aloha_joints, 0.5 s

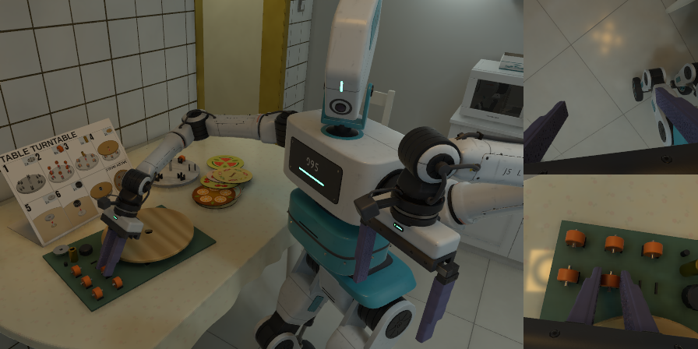R joints 80 53 -95 89 -108 50 26, 612 -279 34, 46 14 -88, 29 -96 0, 27. L joints 24 127 2 118 134 -97 23, 270 385 342, 0 0 -100, 0 -100 0, 128. Torso joints 307. Base. Camera 711 696 820, -46 -76 -47, -87 50 5
[0.420, 2.211, 0.034, 2.058, 2.334, -1.697, 0.410, 1.00, 1.389, 0.921, -1.659, 1.551, -1.891, 0.874, 0.452, 0.21, 0.307, 0.000, 0.000, 0.000]

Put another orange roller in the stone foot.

[0.420, 2.211, 0.035, 2.059, 2.334, -1.697, 0.410, 1.00, 1.486, 1.089, -1.602, 1.710, -1.876, 1.027, 0.547, 0.14, 0.307, 0.000, 0.000, 0.000]
